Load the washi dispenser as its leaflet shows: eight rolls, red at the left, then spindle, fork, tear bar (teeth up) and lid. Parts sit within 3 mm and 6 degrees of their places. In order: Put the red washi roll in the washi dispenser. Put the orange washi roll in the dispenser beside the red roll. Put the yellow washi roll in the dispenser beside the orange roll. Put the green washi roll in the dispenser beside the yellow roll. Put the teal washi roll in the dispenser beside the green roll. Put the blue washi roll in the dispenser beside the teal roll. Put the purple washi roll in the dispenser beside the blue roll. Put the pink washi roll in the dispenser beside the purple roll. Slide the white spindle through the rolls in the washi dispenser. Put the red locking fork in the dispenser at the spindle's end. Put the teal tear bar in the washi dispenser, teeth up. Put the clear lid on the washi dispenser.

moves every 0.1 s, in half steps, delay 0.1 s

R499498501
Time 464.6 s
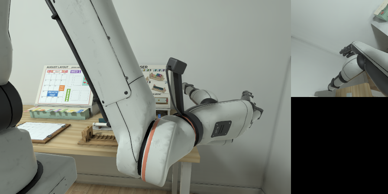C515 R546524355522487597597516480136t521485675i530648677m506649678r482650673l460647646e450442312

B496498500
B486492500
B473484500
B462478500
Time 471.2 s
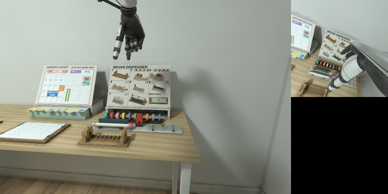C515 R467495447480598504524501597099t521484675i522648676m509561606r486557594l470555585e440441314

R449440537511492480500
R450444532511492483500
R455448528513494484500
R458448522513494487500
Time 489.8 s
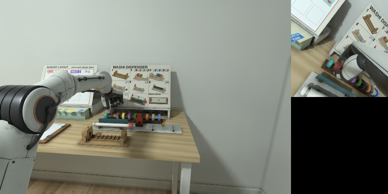C515 R443580475502598521509479597021t521536676i522595677m509562595r486558585l470558577e433525325

R486458418m500500496r500501496l500501497
R483468407m500501496r499501497l500501497
R482474402499502499500
R483478401m500502498r499502498
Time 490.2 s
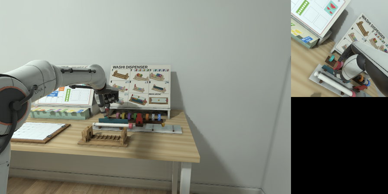C515 R439572455503597523509477597021t521536676i522595677m509563590r486559581l469559573e430518305

R483482401
R483484401496500501500
R482488402
R483496404
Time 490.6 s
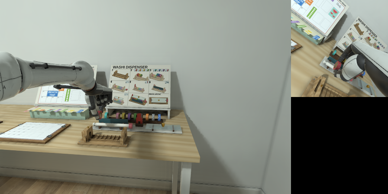C515 R435569434503597523510477597022t521536676i522595677m509564590r485560580l469559573e428515284

R485506411496502499500
R487516431
R492522460
R499520484
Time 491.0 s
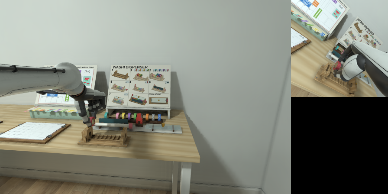C515 R432572420503597522511477597022t521536676i522595677m509564590r485560580l469559573e427516269

hold
R501502499
R500500500499500501500
hold
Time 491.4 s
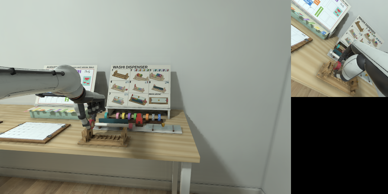C515 R432573419503598521511479597022t521536676i522595677m509564590r485560580l469559573e427516270

hold
R501508499
R501520499
R501534499500502503500
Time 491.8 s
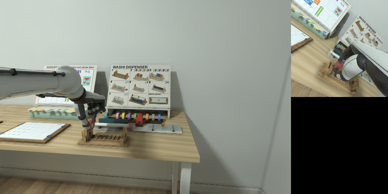C515 R432575419503598521511479597022t521536676i522595677m509564590r485560580l469559573e427516270

R500542500
R501540499
R501528499
R501520499
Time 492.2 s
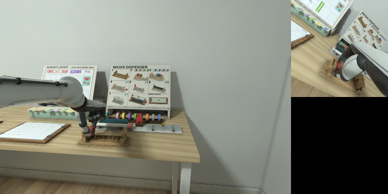C515 R432584419502598521512479597022t521536676i522595677m509564590r485560580l469559573e427516271

R500516500
hold
R501500499t502515496m500500499r500501499
hold
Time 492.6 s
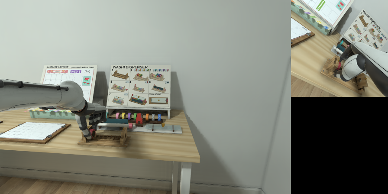C515 R432586419502598521512479597022t522536676i522595677m509564589r485560580l469559573e427516271

hold
Rt501511498i501490498
Rt500504499i500497499
Rt500499500i500501500
Rt500499500
Rt500498500i500501500
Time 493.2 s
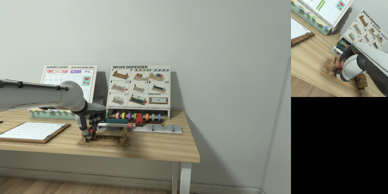C515 R432586419502598521512479597024t522535676i522597678m509564589r486561580l469559572e427516271

Rt500498500i500502500
Rt500498500i500502500
hold
R500498500t500498500i500502500m500499507r500498506l501498505
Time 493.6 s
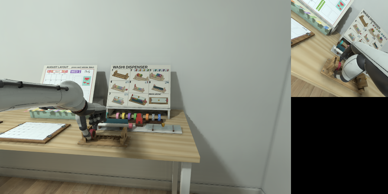C515 R432586419502598521512479597027t522533676i522599678m509564589r486561580l469559572e427516271

R500486500m500497510r500498505l500498504
R501470499m500498512r500497510l501497508
R504444501i500501500m500500509l500499505
R510426507m500501506r500499506l500500504
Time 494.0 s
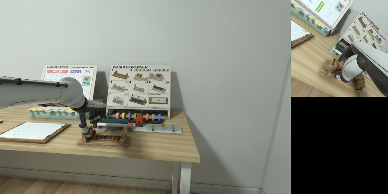C515 R432579419502598521512479597028t522532676i522601678m509561601r486557589l469556580e427516270

R531426523r500500503l501500502
R551438540501500499500m500500502r500500503l501500502
R566458553503500500500l501500502
R575470558l500500502
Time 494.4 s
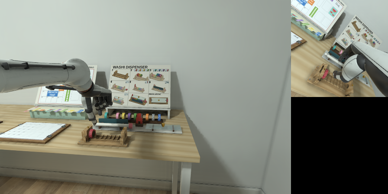C515 R442566427502598522512478597029t522531676i522602678m509562605r486557593l470556583e427515278

R579482562503500500500m500500501
R578490561504500499500
R580496561l501499501
R580498561504500499500
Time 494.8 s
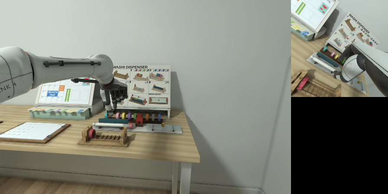C515 R459563441502597522511478597029t522531676i522602678m509561605r486557594l469556584e431515295

R580502564506500500500
R579502562
R580504561506502497500
R580506561506502497500
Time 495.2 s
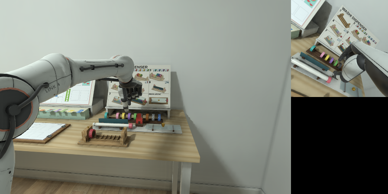C515 R477564454502597524511476596029t522531676i522602678m509561605r486557594l470555585e439520311

R579512562
R576520560506500500500
R568532554507500499500
R561540547
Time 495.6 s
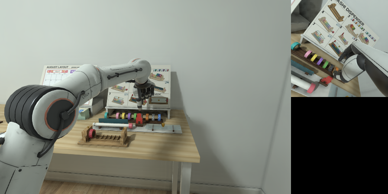C515 R494568467502597526510474596029t522531676i522602678m509561605r486557594l470555585e449529326

R537538528
R514530511
R501514501
hold
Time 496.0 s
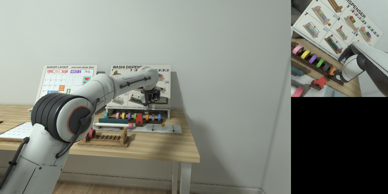C515 R499575472503596527510473596029t522531676i522602678m509561605r486557594l470555585e452532330

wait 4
R499498499
hold
R497498497
hold
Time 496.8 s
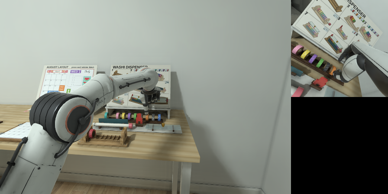C515 R499575472503596527511473596029t522531676i522602678m509561605r486557594l470555585e452532330

hold
R500498500
R500506500
R500520497
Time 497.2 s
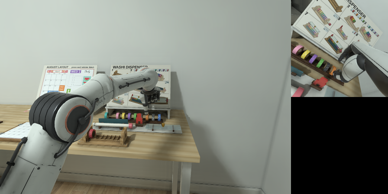C515 R499576472503596527511473596029t522531676i522602678m509561605r486557594l470555585e452532330

R500534497
R500540497
R500538497
R500528497
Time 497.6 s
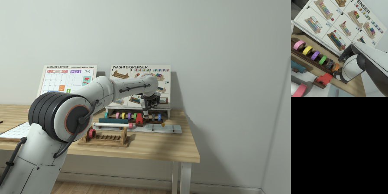C515 R499584472503596527511473596029t522531676i522602678m509561605r486557594l470555585e452531329

R499516499
hold
hold
hold
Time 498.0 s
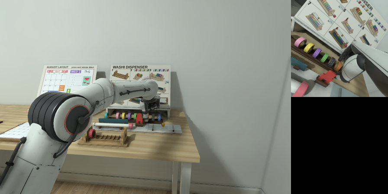C515 R499586472503596527511473596029t522531676i522602678m509561605r486557594l470555585e452531329

Rt500504500i500496500
Rt500509500i500490500
Rt500502500i500498500l500500499
Rt500498500l500501500
Rt500503499i500496499m500500499r500500499l500500499
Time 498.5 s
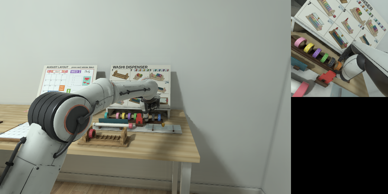C515 R499586472503596527511473596024t522534676i522598678m509562605r486557594l470555584e452531329

Rt501510498i501489498m500500496r500500496l501501496
Rt501514497i501485497m500499495
Rm500500495r500500496l501501496
R501490499t501514497m500500495r500500496l501501497
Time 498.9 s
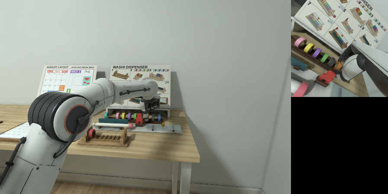C515 R499586472503596527511473596021t522536676i522595678m509561601r486557589l470556580e452531329

R501476499m500500495r500501496l501501497
R496452496m500500496r500501496l500501497
R487428490i502487497m500500496r500501496l500501497
R475416477m500500496r500501496l500501497
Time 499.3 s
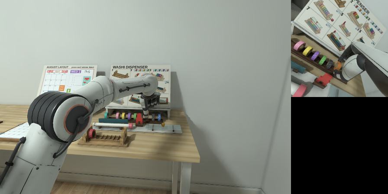C515 R498577471503596527511472596021t522536676i521595678m509561595r486558585l470558576e451531328

R456422462m500500496r500501496l500501497
R438444446
R428472436m500502498r499502498l500501498
R422492430
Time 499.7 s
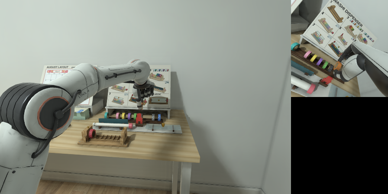C515 R485565460503596528511472595021t522537676i522595678m509562591r486559581l469559573e443522316

R421506429
R421514429m500501499r500502499
R422514430
R422514430
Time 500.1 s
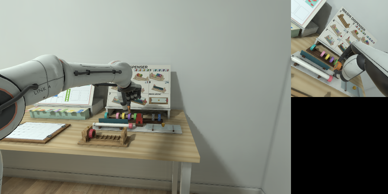C515 R468567446504596529511471595022t522537676i522595678m509564589r486561580l469560573e433516298

R421514429
R421514429
R422514430
R425516433
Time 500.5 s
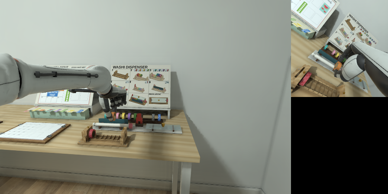C515 R450570431504596529511471595022t522537676i522595678m509564589r486561580l469560572e427515279

R428514436
R439512445
R456508462
R477504480
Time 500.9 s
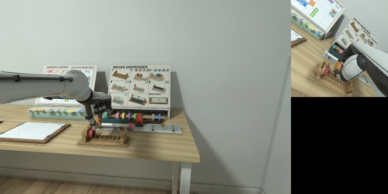C515 R437573419504596529511471595022t522537676i522595678m509564589r486561580l469560572e426516266

R493502493
hold
hold
hold
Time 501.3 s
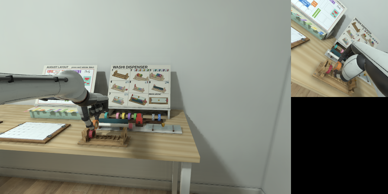C515 R436573418503596527511472596022t522537676i522595678m509564589r486561580l469560572e426516266

hold
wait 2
R503500500
hold
hold
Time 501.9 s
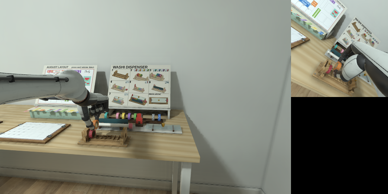C515 R436573418503596527511473596022t522537676i522595678m509564589r486561580l469560572e426516266

hold
R499508499
R499520499
R501534499
R501542499501500501500
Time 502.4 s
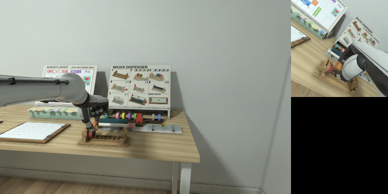C515 R436577418503596527511473596022t522537676i522595678m509564589r486561580l469560572e426516266

R501538499
R500528500
R500520500
R501516499
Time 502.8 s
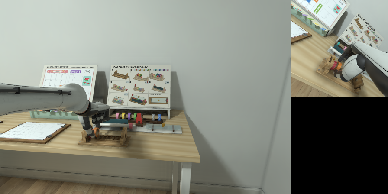C515 R436585419502596528511472595022t522537676i522595678m509564589r486561580l469560572e426516267

R501508499
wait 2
Rt500510498i501490498
Rt500503499i500497499
Rt500499500i500501500
Rt500499500i500501500
Rt500498500i500502500
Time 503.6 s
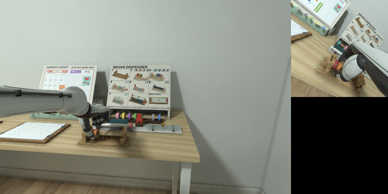C515 R436586418502596528511472595024t521535676i521597678m509564589r486561580l469560572e426516267

Rt500498500i500502500
hold
Ri500502500m500499502r500499502l500499502
R501496499t500499500i500502500m500499508r500500505l500500504
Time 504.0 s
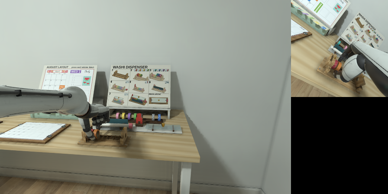C515 R436586418502596528511472595027t521533676i521599678m509564590r486561580l469559573e426516267

R500484500m500497511r500497508l501497507
R500466500t500498500i500501500m500498510r500499504l502496506
R501450504t500499501m499500508r500496506l501497506
R508444514t500499501m499500503r500497505l501498504
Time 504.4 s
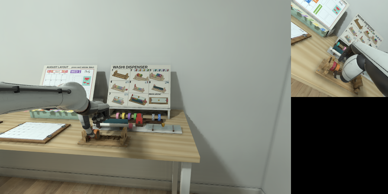C515 R436579419502596528511472595028t521532676i521601678m509561602r486559587l470555580e426516267

R521454544499500496500m500501503l500500503
R531470574499502493500r500500503l500500502
R538486592500504492500m500501502l500501502
R539498596501504490500r500501502
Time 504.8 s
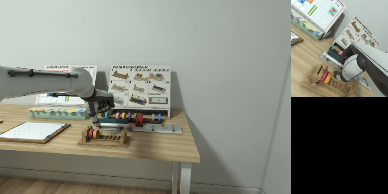C515 R443572433506596526511473596029t521531677i522601678m509562605r486556593l470555584e428515281

R541504601501502490500
R539506599501502490500
R542506599503502492500
R542508599504504490500
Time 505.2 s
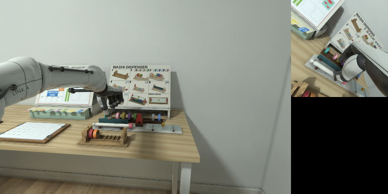C515 R452573455513596524511474596029t521531677i522601678m509562605r486557594l470556585e431517304

R542508596504504490500
R538506589504502490500
R529504567503502492500
R517500542
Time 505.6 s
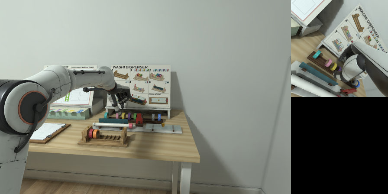C515 R460575473519595523511475596029t521532677i522601678m509562605r486557594l470556585e434525323

R507496518
hold
hold
hold
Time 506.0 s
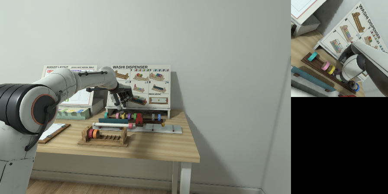C515 R461575476520595524511473596029t521532677i522601678m509562605r486557594l470556585e435526325

R499498499501500499500
hold
R501506499
R501522499
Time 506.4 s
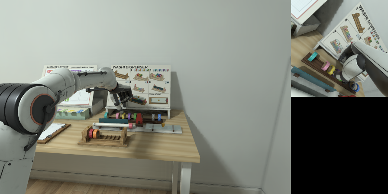C515 R461576476521595525511472595029t521532677i522601678m509562605r486557594l470556585e435525325

R500534497
R500540497500502500500
R500536497
R500530497
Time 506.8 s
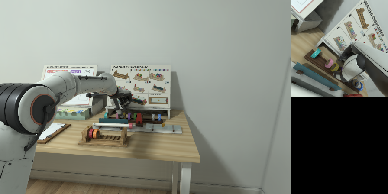C515 R461584476521595525512473595029t521532677i522601678m509562605r486557594l470556585e434526325

R500516497
R501504499
hold
hold
hold
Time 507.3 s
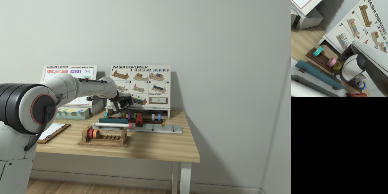C515 R461586476521595525512473595029t521532677i522601678m509562605r486557594l470556585e435526325

hold
R500498497
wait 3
Rt500506500i500496500
Ri500491500
Ri500491500
Rt500501500i500501500
Rt501507499i501497499m500500499r500500499l501500499
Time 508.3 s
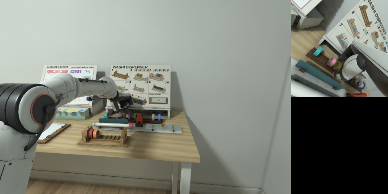C515 R461586476521595525512472595023t521535677i522598678m509562605r486557594l470556585e434526325

Rt501513497i501491498m500500495r500500496l501500496
Rt501516496i501486497
Rt501514496i501485496m500500495r500500496l501501496
R501490499t501514497i502484496m500500496r500500496l501501496
R500478497m500500496r500500496
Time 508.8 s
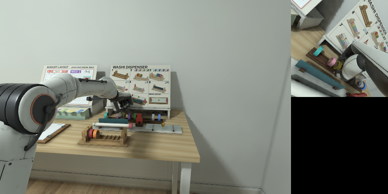C515 R461586476521595525512473595020t521538676i521597678m509562599r486557589l470556580e435526325

R496462487t501515497m500500496r500501496l500501497
R490446470m500500496r499501496l500501497
R483444446m500500496r499501496l500501497
R476458425m500500496r499501496l500501497
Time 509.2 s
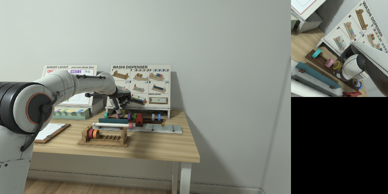C515 R460578472521594525512472595020t521538677i522597678m509562594r486558584l470558576e433522318

R471476411
R469486404m500501497r500502498l500501498
R468494402
R469498404
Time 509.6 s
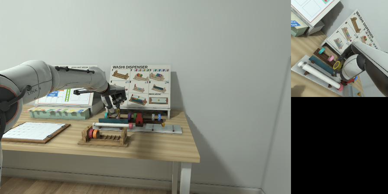C515 R453573452521594526512471595021t521538677i522597678m509563590r486559581l469559573e430516298

R469500404m500501499r499502499l500500499
R469500404496498501500
R468502405
R471502411
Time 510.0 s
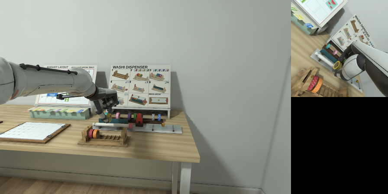C515 R446573432521594526511471595021t521538677i522597678m509564589r485561580l468559572e428515277

R475500426
R485500450
R492502475
R497502489
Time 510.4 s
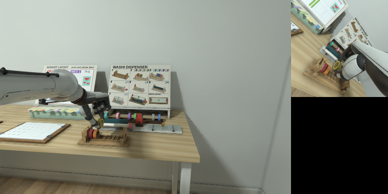C515 R441573418521594526511471595021t521538677i522597678m509564589r485561580l468559572e427516266

hold
hold
hold
hold
